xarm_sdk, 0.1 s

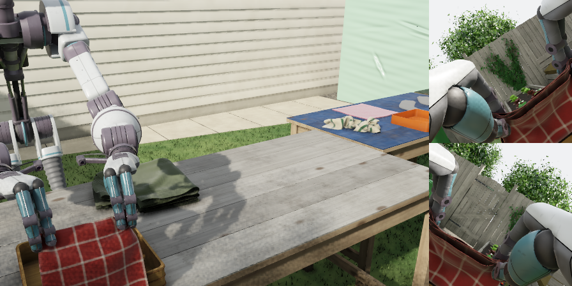R 1092 -74 984, 63 14 -76, 74 17 65, 0, tips 20 48 154, 29 65 156, 4 60 154. L 1095 78 975, 63 -14 -77, -74 18 -64, 0, tips 23 -48 154, 28 -66 156, 6 -59 154. Base. Camera 1787 -116 1383, -81 49 -33, 52 85 -2
right.set_servo_cartesian([1092.4, -74.0, 984.1, 139.6, 0.3, 102.5])
right.set_gripper_position(0)
right.move_thumb(20.1, 48.0, 154.1)
right.move_index(28.8, 65.3, 155.6)
right.move_middle(4.0, 60.2, 153.9)
left.set_servo_cartesian([1095.0, 78.5, 975.1, -139.9, 0.3, -103.2])
left.set_gripper_position(0)
left.move_thumb(22.6, -47.5, 154.4)
left.move_index(28.2, -66.5, 155.7)
left.move_middle(6.4, -59.2, 153.8)
base.move(0.0, 0.0, 0.0)

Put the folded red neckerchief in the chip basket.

right.set_servo_cartesian([1072.9, -73.9, 970.7, 141.2, 0.6, 102.6])
right.move_thumb(25.0, 82.1, 139.3)
right.move_index(28.8, 40.2, 144.3)
right.move_middle(6.4, 50.8, 148.6)
left.set_servo_cartesian([1076.7, 78.0, 962.9, -141.0, 0.5, -103.2])
left.move_thumb(25.7, -81.8, 139.7)
left.move_index(28.8, -43.2, 145.6)
left.move_middle(6.5, -50.5, 149.3)
base.move(0.0, 0.1, 0.0)
